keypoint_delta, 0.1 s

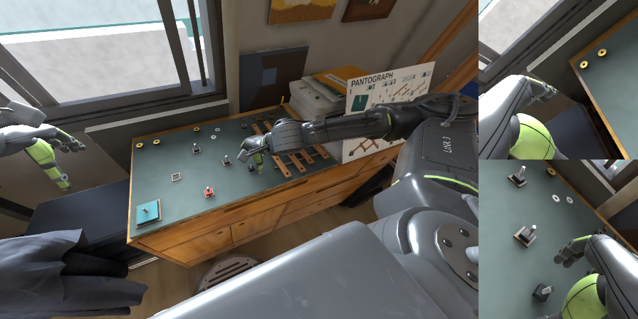R 44 442 346, -1 100 1, -47 -1 88, 76, tips 15 1 124, 24 90 125, 6 94 125, -10 40 66, -21 39 60. L -386 293 223, 0 100 0, 36 0 -93, 96, tips 15 12 123, 21 -106 124, 4 -106 125, -13 -107 122, -28 -104 102. Base. Head -21 51. Camera 499, 0 78 63, 100 0 0

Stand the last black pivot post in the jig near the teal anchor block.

R499501500482500515519500485t500512500i500487500m500488500r500500500l500500500 L500500500 B500500500 E501500
